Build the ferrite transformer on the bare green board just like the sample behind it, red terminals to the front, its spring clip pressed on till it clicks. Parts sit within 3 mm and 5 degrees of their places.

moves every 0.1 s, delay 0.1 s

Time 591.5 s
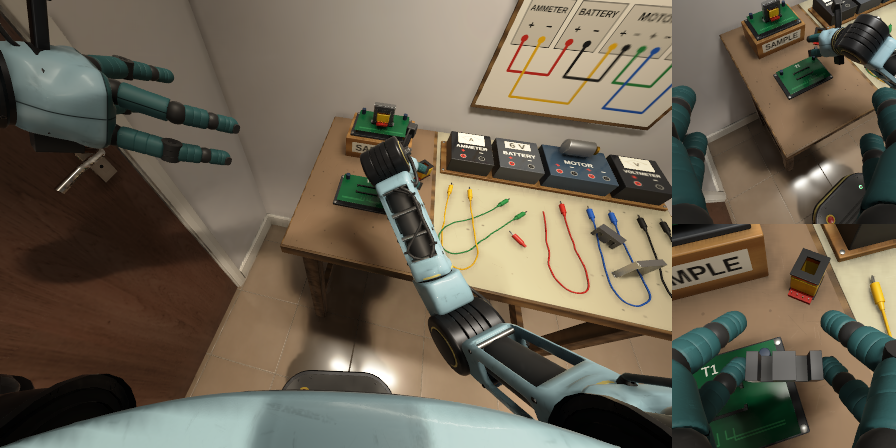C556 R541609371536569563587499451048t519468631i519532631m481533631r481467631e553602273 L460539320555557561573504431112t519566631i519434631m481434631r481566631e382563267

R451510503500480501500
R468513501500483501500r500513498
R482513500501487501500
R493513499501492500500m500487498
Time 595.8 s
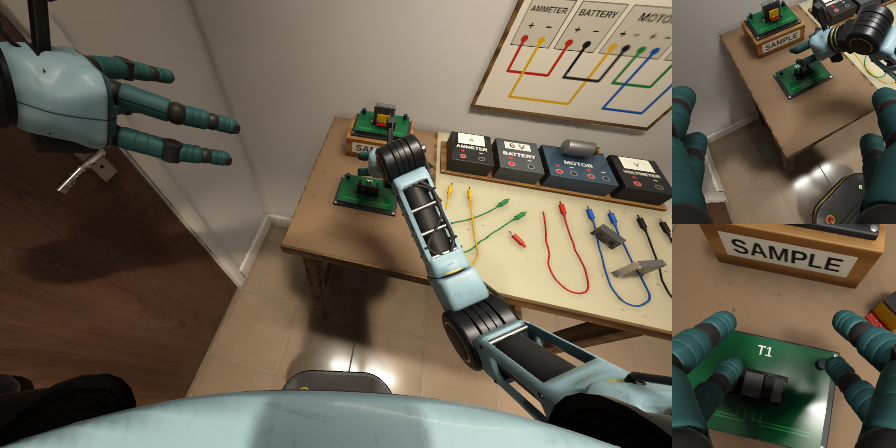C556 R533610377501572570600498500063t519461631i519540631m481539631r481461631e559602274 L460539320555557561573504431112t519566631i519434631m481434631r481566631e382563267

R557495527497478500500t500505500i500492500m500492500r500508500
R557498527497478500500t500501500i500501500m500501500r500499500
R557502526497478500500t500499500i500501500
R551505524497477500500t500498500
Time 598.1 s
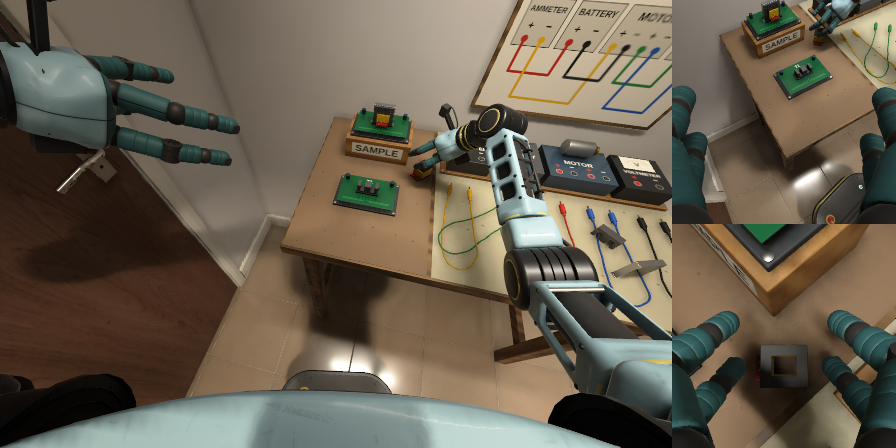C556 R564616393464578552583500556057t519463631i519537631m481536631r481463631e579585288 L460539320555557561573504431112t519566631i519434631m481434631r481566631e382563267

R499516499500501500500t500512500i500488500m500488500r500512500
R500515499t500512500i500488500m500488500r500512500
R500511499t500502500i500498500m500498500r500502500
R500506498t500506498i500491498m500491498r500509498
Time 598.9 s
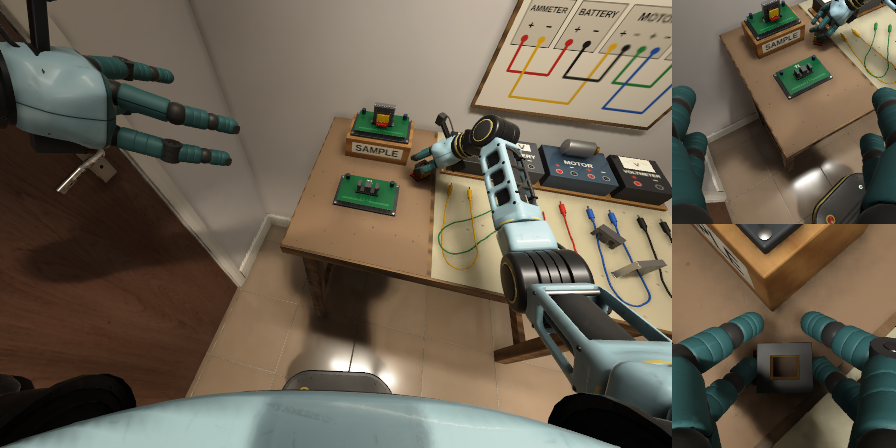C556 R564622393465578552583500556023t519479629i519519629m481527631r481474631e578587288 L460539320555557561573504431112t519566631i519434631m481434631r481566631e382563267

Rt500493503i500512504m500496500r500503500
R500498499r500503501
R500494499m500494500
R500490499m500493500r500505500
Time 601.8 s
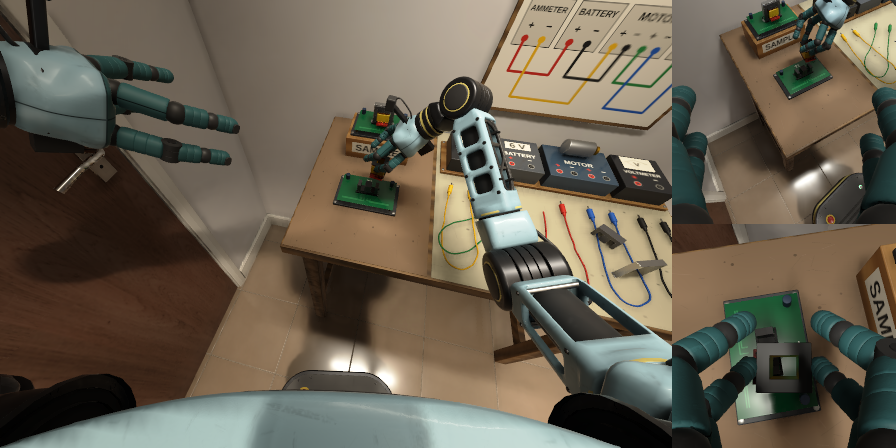C556 R525602374442578524537499593035t519474631i519525631m481526631r481474631e572586290 L460539320555557561573504431112t519566631i519434631m481434631r481566631e382563267

R494513495500491500500m500487497
R498512497
hold
hold
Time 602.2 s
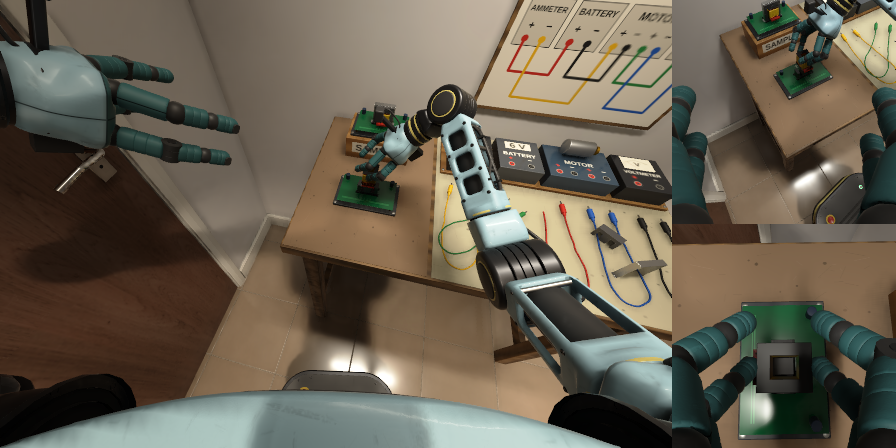C556 R521606371439578517526499597035t519474631i519525631m481526631r481474631e570586290 L460539320555557561573504431112t519566631i519434631m481434631r481566631e382563267

hold
Rm500486497
Rr500513497
hold
R501500498
R501503498m500486497
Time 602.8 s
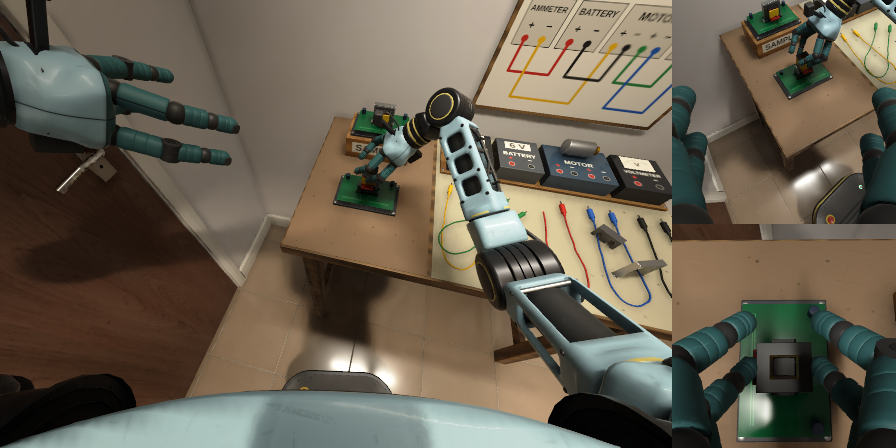C556 R521607371439578516525499597035t519474631i519525631m481526631r481474631e570586290 L460539320555557561573504431112t519566631i519434631m481434631r481566631e382563267

R501506498r500514496
R501506499499500500500m500486497
R501505499
R500504499
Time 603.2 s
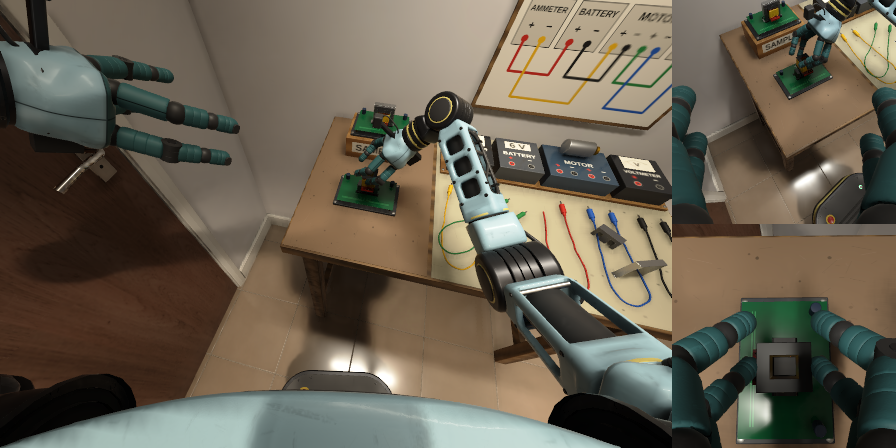C556 R521609371439578516525500597035t519474631i519525631m481526631r481474631e570587290 L460539320555557561573504431112t519566631i519434631m481434631r481566631e382563267

R501504499m500485496r500515496
R501506498
R501508498
R501509498
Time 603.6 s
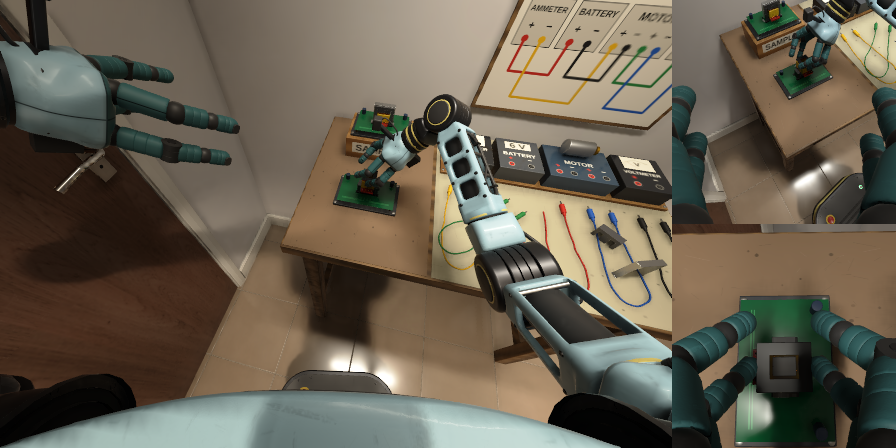C556 R521611371439578515525500597035t519474631i519525631m481526631r481474631e569587290 L460539320555557561573504431112t519566631i519434631m481434631r481566631e382563267

R501509499
R500508499
R500507499
hold
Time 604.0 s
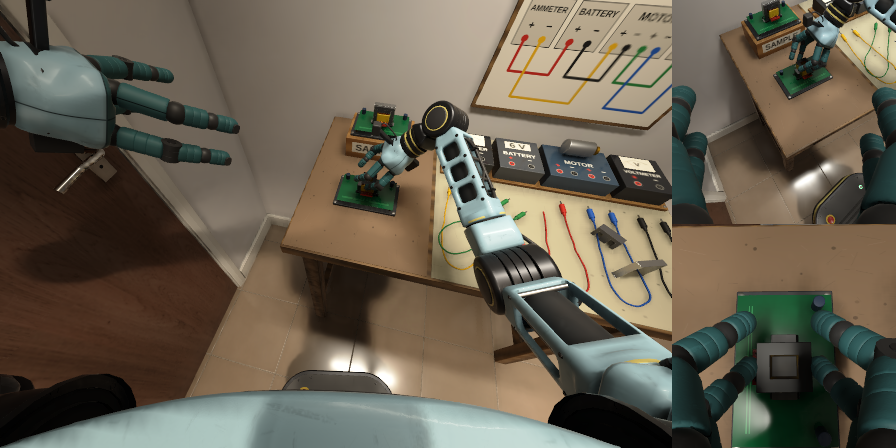C556 R521614371439578515525500597035t519474631i519525631m481526631r481474631e569588289 L460539320555557561573504431112t519566631i519434631m481434631r481566631e382563267

Rr500516496
hold
Rm500484495
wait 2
Rt500488500i500512500m500497498r500503499
R501500498m500499498r500501499
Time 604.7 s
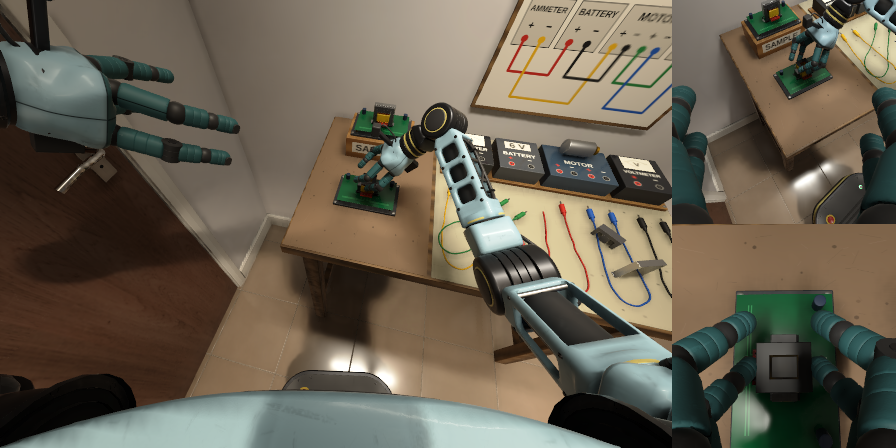C556 R521615371439578515525500597035t519474631i519525631m481526631r481474631e569588289 L460539320555557561573504431112t519566631i519434631m481434631r481566631e382563267

Rm500501498r500499499
R501499499m500502499r500498499
Rm500504500r500496500
Rm500505500r500495500
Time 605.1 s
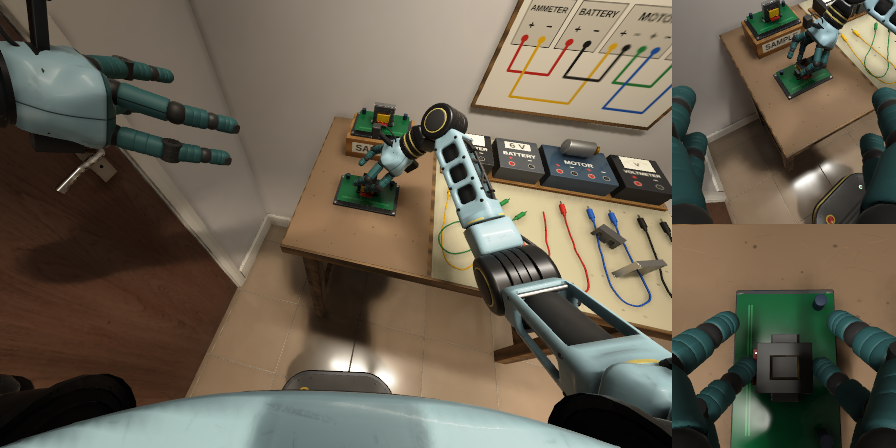C556 R521615371439578515525500597057t519463631i519536631m481528630r481472630e569588289 L460539320555557561573504431112t519566631i519434631m481434631r481566631e382563267

Rm500507501r500492501
Rm500507501
R501498499
R501492498500501501500r500497500
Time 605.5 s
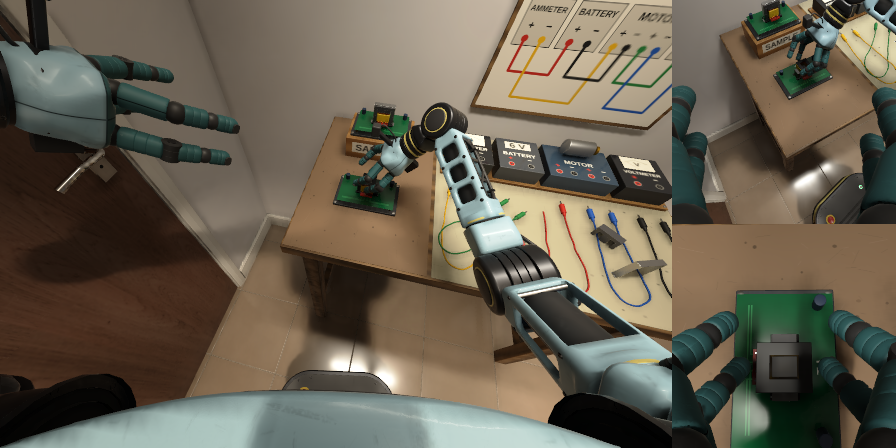C556 R521615371439578515525500597058t519463631i519537631m481534630r481466631e569588289 L460539320555557561573504431112t519566631i519434631m481434631r481566631e382563267

R502485498500503501500t500495500i500506500m500507500r500493500
R506478497501508500500t500493500i500507500m500507500r500492500
R512475495501514500500t500494500
R525476492500520500500
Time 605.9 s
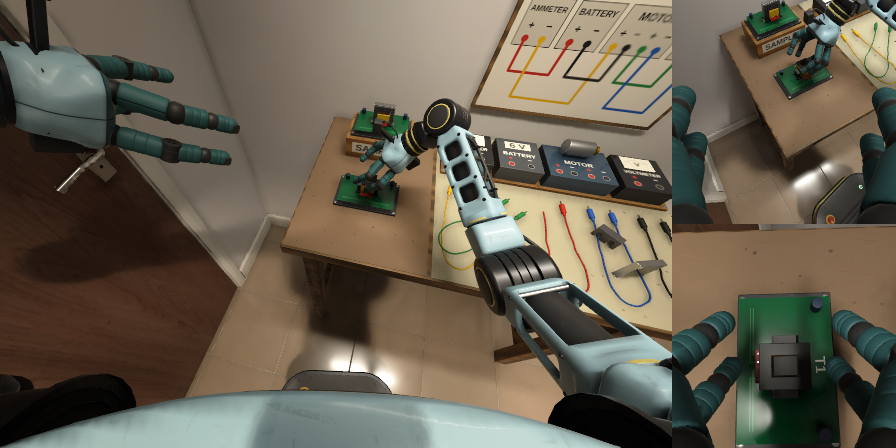C556 R521611371439578517528500596066t519459631i519541631m481540631r481460631e570588289 L460539320555557561573504431112t519566631i519434631m481434631r481566631e382563267

R538479489500523500500
R551485486500524500500
R560491484500525500500
R564496483500525500500
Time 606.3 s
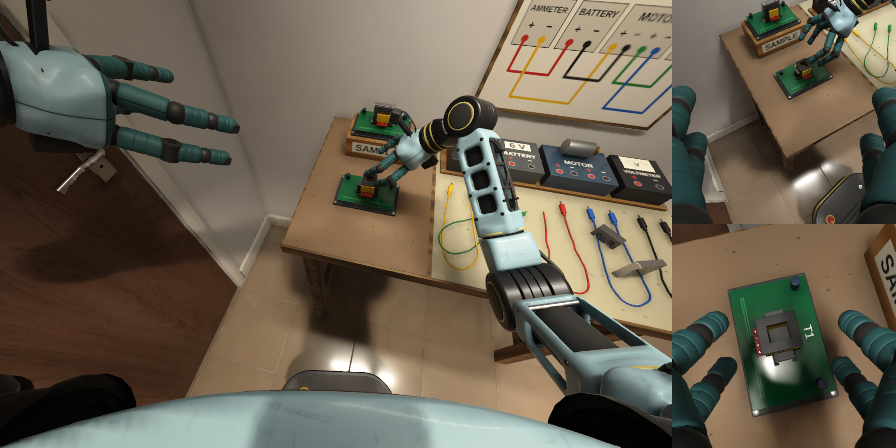C556 R531604369445578531549500587071t519456631i519544631m481543631r481456631e576593283 L460539320555557561572504431112t519566631i519434631m481434631r481566631e382563267

R565498482500525500500
R565499483500525500500
R565499483499525500500
R564500483499526500500
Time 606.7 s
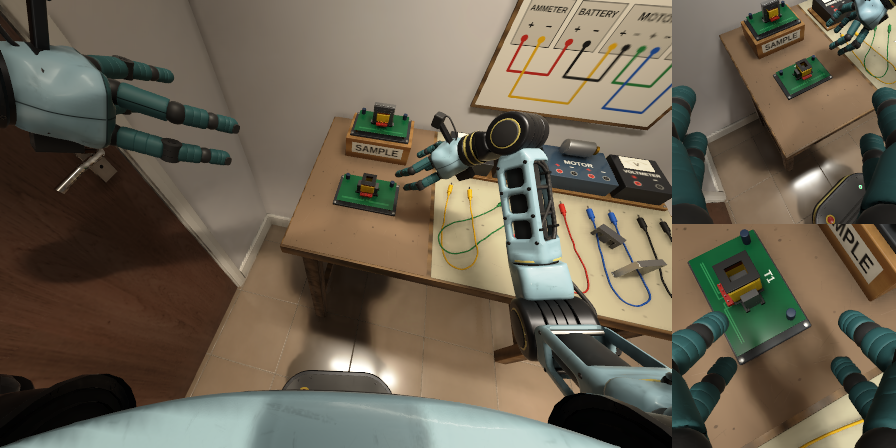C556 R549603365454577544569500573072t519456631i519544631m481543631r481456631e584598273 L460539320555557561572504431112t519566631i519434631m481434631r481566631e382563267

R564500483499526499500
R564500483500526499500
R564500483500526499500
R564500484500526500500
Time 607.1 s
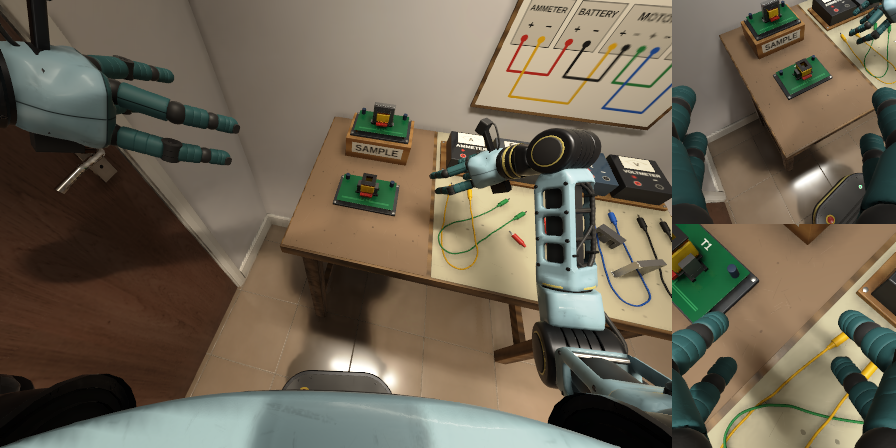C556 R572603359469577555588500548072t519456631i519544631m481543631r481456631e590601263 L460539320555557561572504431112t519566631i519434631m481434631r481566631e382563267

R564500484500526500500
R564500484500526499500
R565500484499526499500
R565500484499526499500
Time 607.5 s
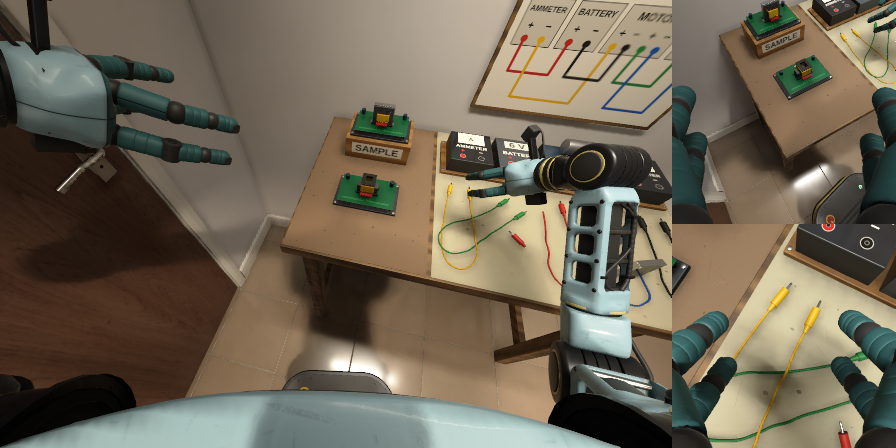C556 R592603354486577562598501522072t519456631i519544631m481543631r481456631e593602256 L460539320555557561572504431112t519566631i519434631m481434631r481566631e382563268

R564500484499526499500
R563500484500526499500
R564500484500526499500
R564500484500526499500e509496495
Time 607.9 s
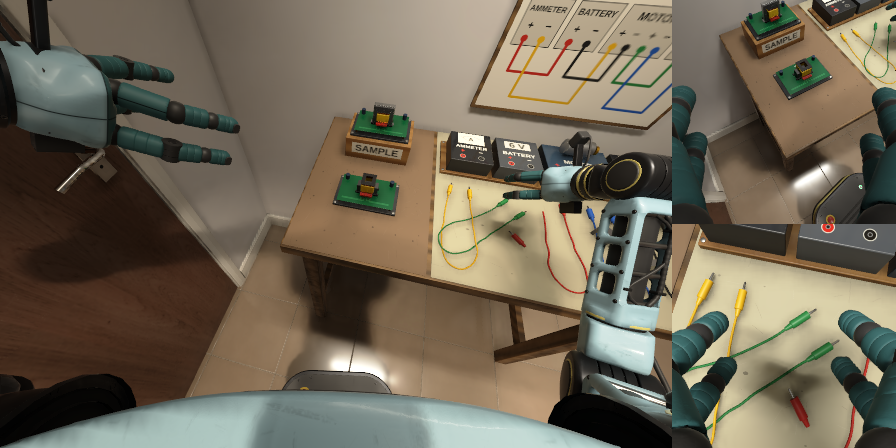C556 R612603350503578563600501494072t519456631i519544631m481543631r481456631e595602252 L460539320555557561573504431112t519566631i519434631m481434631r481566631e382563268

R564500484500527499500e510494497
R564500484500527500500
R564500484500527500500
R565500484500526500500
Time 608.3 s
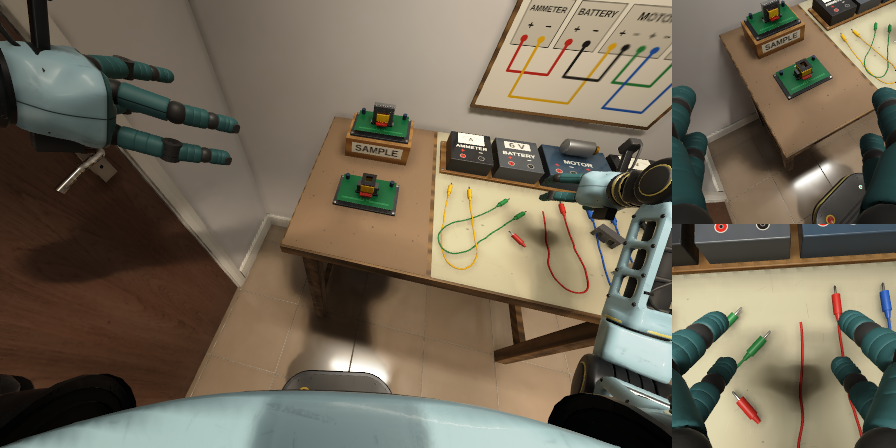C556 R633603345521578560594501466072t519456631i519544631m481543631r481456631e598600251 L459539320555557561573504431112t519566631i519434631m481434631r481566631e382563268

R566502484500526499500
R563506484499526499500
R558511485499526499500
R549518488500526499500
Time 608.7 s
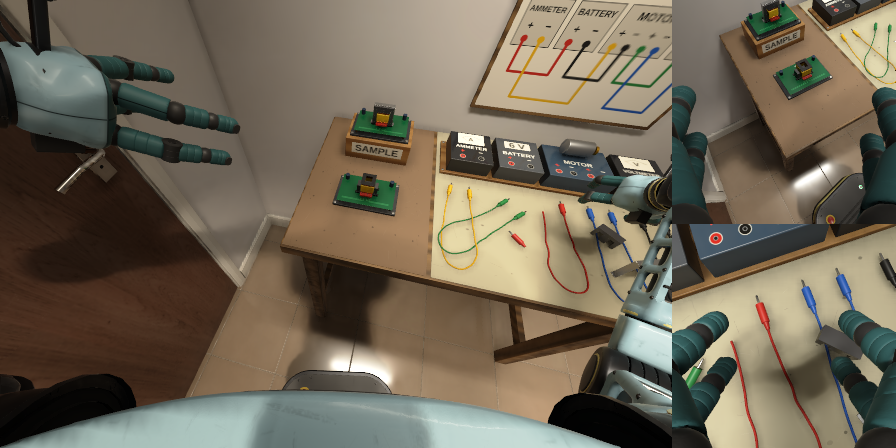C556 R654604340536578551581501442072t519456631i519544631m481543631r481456631e600598253 L460539320555557561573504431112t519566631i519434631m481434631r481566631e382563268

R540524490500526499500
R528529493500525499500e497499508
R518530495500522499500
R509528497500516499500
